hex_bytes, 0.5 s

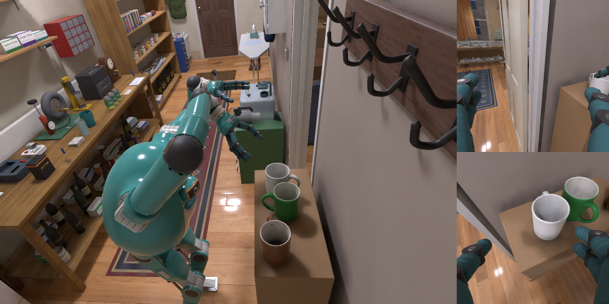R 24 519 716, 68 65 -34, -46 0 -89, 103, tips 0 -61 145, 12 59 147, -12 59 147. L -8 466 1042, 87 7 -49, -49 3 -87, 126, tips 0 75 145, 12 -74 147, -12 -74 147. Camera 1784, -7 60 80, 99 11 0

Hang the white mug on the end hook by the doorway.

8487898AA4A77F4AD42D0800800800800800800800800800800800800800800800000800800800800800800800800800
